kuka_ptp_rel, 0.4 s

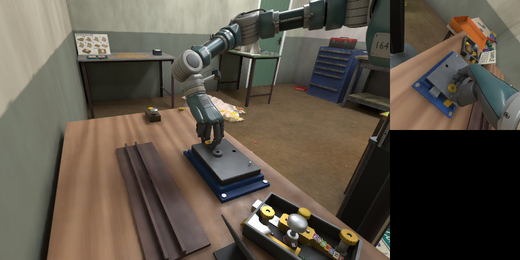R joints 75 34 -97 75 120 -66 -88, 525 -65 59, 1 -1 -100, -45 89 -1, 17, tips 13 30 124, 23 63 125, 6 61 124, -10 40 65, -21 39 59. Torso joints 813. Base. Camera 667 450 361, -17 -88 -45, -98 17 4

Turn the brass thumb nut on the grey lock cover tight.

PTP_REL {A1 6.22, A2 7.00, A3 -11.41, A4 15.12, A5 -14.19, A6 27.29, A7 43.47}
GRIP(0.0)
SET_thumb({thumb_x 3.9, thumb_y 9.5, thumb_z -4.4})
SET_index({index_x -0.8, index_y -6.7, index_z -2.2})
SET_middle({middle_x -0.8, middle_y -7.5, middle_z -3.2})
SET_ring({ring_x 0.0, ring_y 0.0, ring_z -2.5})
SET_little({little_x 0.7, little_y 1.0, little_z -2.5})
SET_torso({t1 1.0})
